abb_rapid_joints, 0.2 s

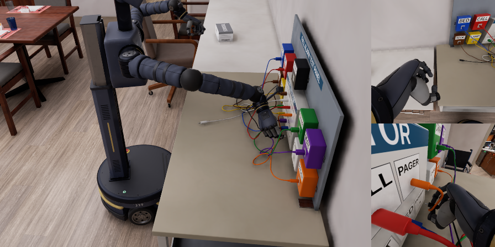R joints 94 45 -122 60 -132 75 -34, 678 -569 54, 46 -31 -83, -26 -94 20, 2, tips 17 34 107, 20 56 109, 6 45 62, -10 43 56, -22 42 51. L joints 104 88 -85 132 90 -60 62, 437 251 224, 4 -50 -87, -100 -7 0, 13, tips 17 -27 107, 17 -67 107, 6 -43 74, -10 -40 66, -21 -39 59. Torso joints 596. Base. Camera 173 -1664 941, 7 82 -57, 99 -12 -4
T_ROB_R: MoveAbsJ [94.1,44.5,-121.7,59.9,-132.0,74.8,-34.2], vmax, fine, tool0;
T_ROB_R: g_MoveTo 1.6;
T_ROB_R: Set_thumb [16.8,33.8,106.9];
T_ROB_R: Set_index [20.4,55.7,109.5];
T_ROB_R: Set_middle [6.2,45.2,62.4];
T_ROB_R: Set_ring [-10.1,42.9,55.6];
T_ROB_R: Set_little [-21.8,41.5,50.6];
T_ROB_L: MoveAbsJ [104.4,87.8,-85.0,131.8,89.9,-59.6,62.3], vmax, fine, tool0;
T_ROB_L: g_MoveTo 13.3;
T_ROB_L: Set_thumb [17.0,-26.8,106.6];
T_ROB_L: Set_index [17.4,-67.2,107.4];
T_ROB_L: Set_middle [5.7,-43.0,73.7];
T_ROB_L: Set_ring [-9.6,-39.9,65.6];
T_ROB_L: Set_little [-20.9,-38.8,59.4];
Set_torso [596.3];
Set_base [0.0,0.0,0.0];

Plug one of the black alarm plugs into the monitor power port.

T_ROB_R: MoveAbsJ [94.5,45.3,-121.9,61.5,-132.3,75.4,-33.6], vmax, fine, tool0;
T_ROB_R: g_MoveTo 0.0;
T_ROB_R: Set_thumb [17.6,40.8,102.9];
T_ROB_R: Set_index [19.9,47.8,104.3];
T_ROB_R: Set_middle [6.2,44.4,63.0];
T_ROB_R: Set_ring [-10.2,43.2,55.3];
T_ROB_R: Set_little [-21.4,41.5,50.7];
T_ROB_L: g_MoveTo 13.2;
T_ROB_L: Set_thumb [16.8,-26.7,106.6];
T_ROB_L: Set_index [17.4,-67.3,107.5];
T_ROB_L: Set_middle [5.7,-43.1,73.8];
T_ROB_L: Set_little [-21.3,-38.1,58.7];
Set_base [-0.1,0.0,0.0];
